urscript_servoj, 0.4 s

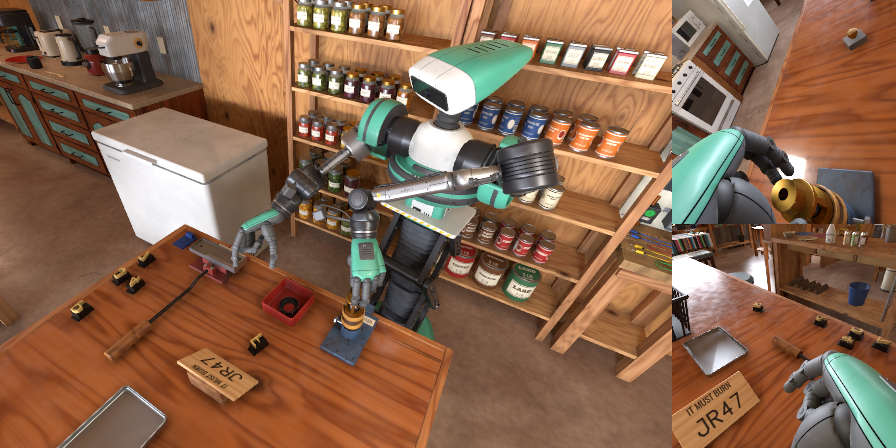R joints 46 28 -33 104 13 -88 96, 612 -159 213, 48 40 -78, 63 -77 0, 48, tips 15 3 125, 15 90 126, 7 43 74, -10 41 66, -21 40 59. L joints 124 13 -125 99 87 -82 127, 491 61 174, 2 -1 -100, -68 -74 -1, 40, tips 15 -19 124, 24 -74 125, 6 -74 125, -10 -40 66, -21 -39 60. Torso joints 368. Base. Camera 944 328 794, -62 -47 -62, -63 77 6
servoj([0.8091, 0.4838, -0.5786, 1.8127, 0.2207, -1.5416, 1.6814]) # right
rq_move(126) # right
set_thumb([0.015, 0.003, 0.125]) # right
set_index([0.015, 0.090, 0.126]) # right
set_middle([0.007, 0.043, 0.074]) # right
set_ring([-0.010, 0.041, 0.066]) # right
set_little([-0.021, 0.040, 0.059]) # right
servoj([2.1641, 0.2355, -2.1757, 1.7291, 1.5149, -1.4265, 2.2090]) # left
rq_move(148) # left
set_thumb([0.015, -0.019, 0.124]) # left
set_index([0.024, -0.074, 0.125]) # left
set_middle([0.006, -0.074, 0.125]) # left
set_ring([-0.010, -0.040, 0.066]) # left
set_little([-0.021, -0.039, 0.060]) # left
set_torso([0.368])
set_base([0.000, 0.000, 0.0000])

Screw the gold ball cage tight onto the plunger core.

servoj([0.8065, 0.4853, -0.5776, 1.8144, 0.2216, -1.5399, 1.6816]) # right
set_thumb([0.016, 0.003, 0.125]) # right
set_ring([-0.010, 0.041, 0.065]) # right
servoj([1.9642, 0.0466, -2.1021, 1.2231, 1.8642, -1.8415, 2.7401]) # left
set_thumb([0.014, -0.018, 0.124]) # left
set_index([0.024, -0.074, 0.126]) # left
set_ring([-0.010, -0.040, 0.065]) # left
set_base([0.000, 0.000, -0.0001])
